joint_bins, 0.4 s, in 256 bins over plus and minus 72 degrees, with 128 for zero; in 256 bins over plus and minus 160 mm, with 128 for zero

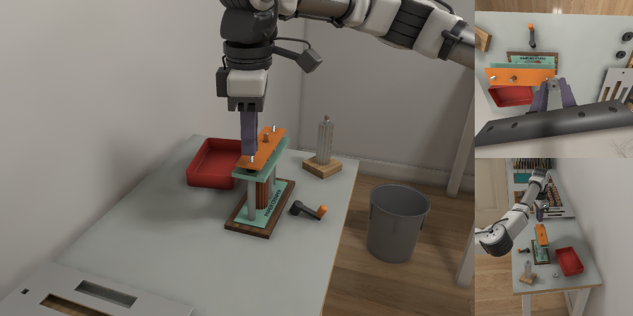R joints 18 104 -77 87 -76 103 -131, 717 252 170, 0 0 -100, -40 91 0, 23. Torso joints 533. Base. Camera 449 726 451, 46 -74 -49, -86 -51 -2

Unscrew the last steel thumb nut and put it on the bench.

119 130 118 127 131 119 215 0 128 128 128 128
